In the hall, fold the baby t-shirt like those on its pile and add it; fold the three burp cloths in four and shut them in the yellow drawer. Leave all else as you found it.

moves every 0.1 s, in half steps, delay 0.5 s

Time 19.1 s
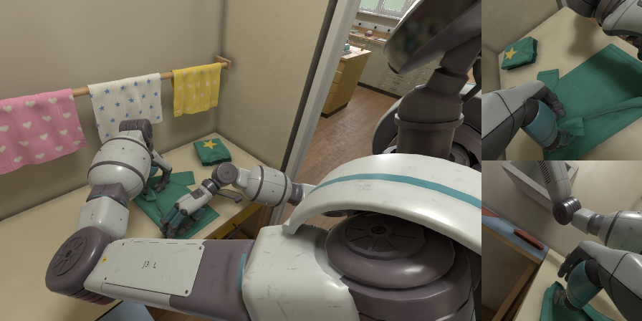C538 R468673369460583460443444440030t521532653i530583654m506583654e611665412 L434674418472591469438458434031t521468653i530417654m506416654e444617309

R523488522515500486500 L517486517511498491500
R521486521515500486500 L515484516511498491500
R518484518515498486500 L514482515511498491500
R517486514513498485500 L511482512511498491500
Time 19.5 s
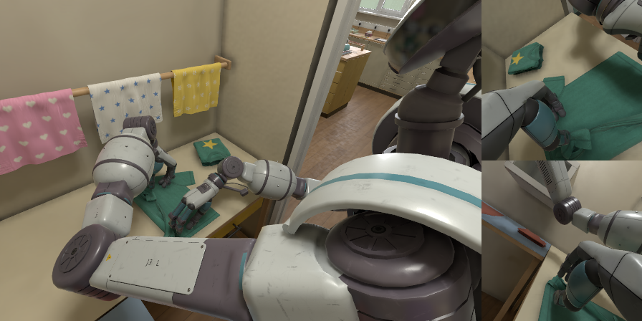C538 R475671375465587465439451438030t521532653i530583654m506583654e615661418 L439672423477593473438464430031t521468653i530417654m506416654e445618311

R512486510512500486500 L508484507511498491500
R506490505509500489500 L505490504508498494500
R503490503507500495500 L502492501507498495500
R502494501503500497500 L502496501
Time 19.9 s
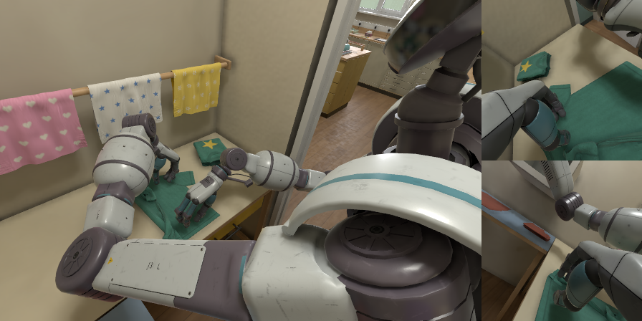C538 R480669380474593474435464433030t521532653i530583654m506583654e615657425 L443668427484597480438474426031t521468653i530417654m506416654e446620310

hold
L502500501
hold
L500500500
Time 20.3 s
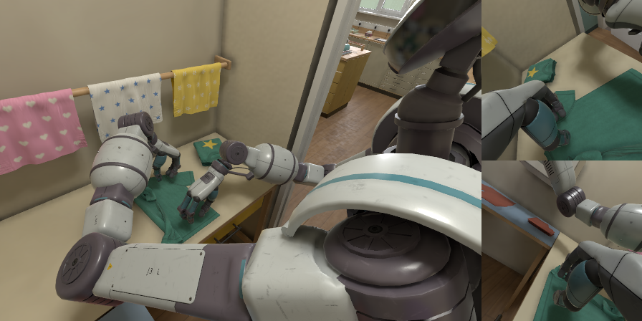C538 R482666382481596481433473431030t521532653i530583654m506583654e612654429 L444666428489598486438482424031t521468653i530417654m506416654e447621308

R494500495501500498500 L494500495503500497500
R488500490503500497500 L489498488505498494500
R480500480505502494500 L480500480509498492500
R473502474507502492500 L474498475513498490500
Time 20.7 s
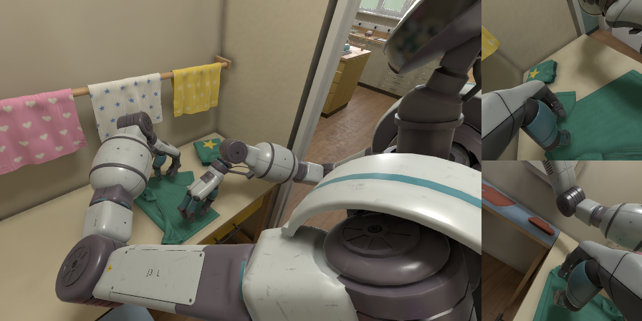C538 R482666382482597481433474431030t521532653i530583654m506583654e612654430 L444666428489599487438483424031t521468653i530417654m506416654e447621308

R466500468509502492500 L469498471516496487500
R462500467509502492500e441504483 L469500468519496484500e499514446
R462502467509502492500e438502481 L466500468520496486500
R464502469511502491500e438500483 L466500468520496486500
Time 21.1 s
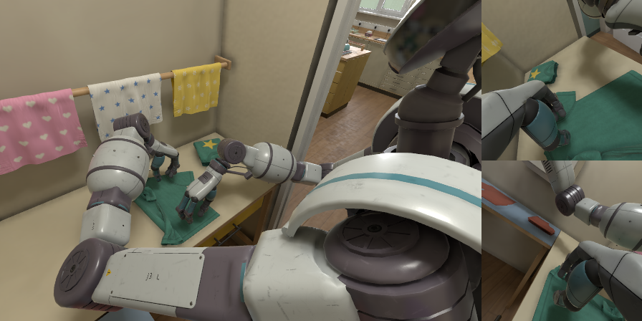C538 R480666380484597483432477431030t521532653i530583654m506583654e608654429 L443665426493599490438488423031t521468653i530417654m506416654e446622304

R464502469511502491500 L468500470519496484500
R464504469509504492500 L468504470519496484500
R464508469507506492500 L468506470520496486500
R465510470505508494500 L468508473520494486500
